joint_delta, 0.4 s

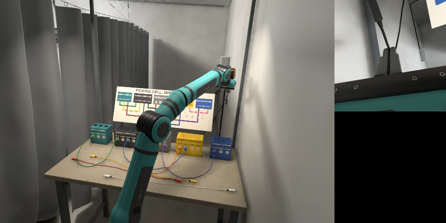R joints 44 16 59 12 53 -14, 734 -598 431, 68 -43 -60, 53 85 0, 2. Base. Camera -642 -194 721, 95 -1 -31, 0 -100 3

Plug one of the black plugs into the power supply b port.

R481468500412363610498
